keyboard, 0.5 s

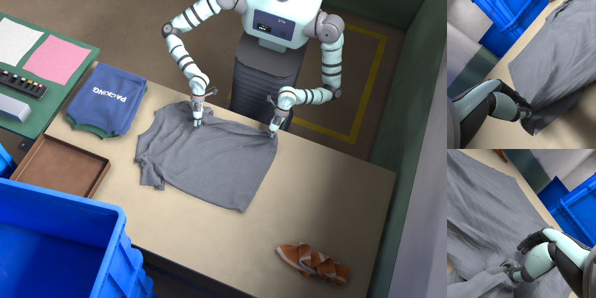R -30 1829 1122, 0 100 0, -12 0 -99, 40, tips 13 13 105, 18 65 106, 3 66 105. L 304 1788 1042, 0 100 0, 37 0 93, 0, tips 13 -32 105, 18 -44 106, 5 -43 103. Base. Camera 2671, 4 88 47, 100 -5 0

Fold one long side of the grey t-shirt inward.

R> a1 r31 w3
